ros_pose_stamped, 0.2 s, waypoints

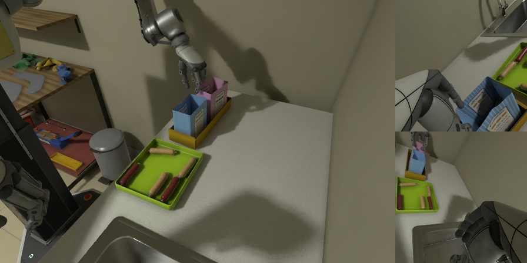R 580 -238 271, 0 0 -100, 70 71 0, 31, tips 15 27 134, 25 74 136, 6 74 135, -11 75 132. L 583 379 179, 0 -1 -100, -95 30 -1, 17, tips 15 -27 134, 17 -74 135, 7 -47 81, -11 -44 71. Base. Camera 929 -298 607, -33 69 -64, 91 42 -1
right_pose: {position: {x: 0.5796, y: -0.2380, z: 0.2713}, orientation: {x: 0.380, y: 0.925, z: -0.002, w: 0.001}}
right_gripper: {position: 0.0308}
right_thumb: {thumb_x: 0.0147, thumb_y: 0.0273, thumb_z: 0.1341}
right_index: {index_x: 0.0246, index_y: 0.0744, index_z: 0.1357}
right_middle: {middle_x: 0.0064, middle_y: 0.0741, middle_z: 0.1350}
right_ring: {ring_x: -0.0114, ring_y: 0.0748, ring_z: 0.1315}
left_pose: {position: {x: 0.5833, y: 0.3787, z: 0.1789}, orientation: {x: 0.590, y: -0.807, z: 0.005, w: 0.002}}
left_gripper: {position: 0.0173}
left_thumb: {thumb_x: 0.0147, thumb_y: -0.0272, thumb_z: 0.1339}
left_index: {index_x: 0.0165, index_y: -0.0739, index_z: 0.1354}
left_middle: {middle_x: 0.0066, middle_y: -0.0474, middle_z: 0.0806}
left_ring: {ring_x: -0.0111, ring_y: -0.0438, ring_z: 0.0713}
base: {forward: 0.0000, left: 0.0000, turn_left: 0.000}

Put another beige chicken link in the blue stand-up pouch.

right_pose: {position: {x: 0.5793, y: -0.2381, z: 0.2714}, orientation: {x: 0.383, y: 0.924, z: -0.001, w: 0.002}}
right_thumb: {thumb_x: 0.0145, thumb_y: 0.0276, thumb_z: 0.1341}
right_index: {index_x: 0.0246, index_y: 0.0734, index_z: 0.1356}
right_middle: {middle_x: 0.0064, middle_y: 0.0737, middle_z: 0.1350}
right_ring: {ring_x: -0.0114, ring_y: 0.0743, ring_z: 0.1315}
left_pose: {position: {x: 0.5679, y: 0.3228, z: 0.1779}, orientation: {x: 0.561, y: -0.828, z: 0.006, w: -0.001}}
left_gripper: {position: 0.0175}
left_thumb: {thumb_x: 0.0149, thumb_y: -0.0274, thumb_z: 0.1340}
left_index: {index_x: 0.0164, index_y: -0.0742, index_z: 0.1354}
left_middle: {middle_x: 0.0065, middle_y: -0.0473, middle_z: 0.0800}
left_ring: {ring_x: -0.0111, ring_y: -0.0438, ring_z: 0.0709}
base: {forward: 0.0000, left: 0.0001, turn_left: 0.000}
